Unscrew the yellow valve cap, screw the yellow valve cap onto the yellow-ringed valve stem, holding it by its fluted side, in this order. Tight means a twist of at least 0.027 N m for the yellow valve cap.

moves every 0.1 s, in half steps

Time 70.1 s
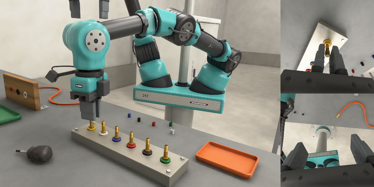C516 R461492441500600499407501537094 L472557387500600501533500595014

L500498500498396499500
L500500500501396498500
L499502502501424498500
L500500500500464500500
hold
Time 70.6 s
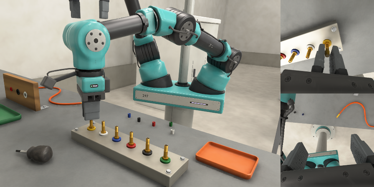C516 R461492441500600499407501537094 L472557387500600500460500592014

hold
L500500500500500500495
L500500500500504500500
L500500500500514500497
L500500500500548500500
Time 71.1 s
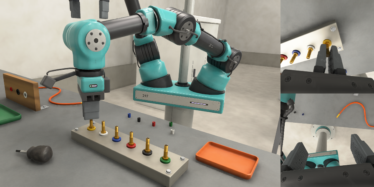C516 R461492441500600499407501537094 L472557387500600500469500595009

L500500500500584500500
L500500500499602502500
L500500500499604502500
L500500500500606500500
L500500500500602500500
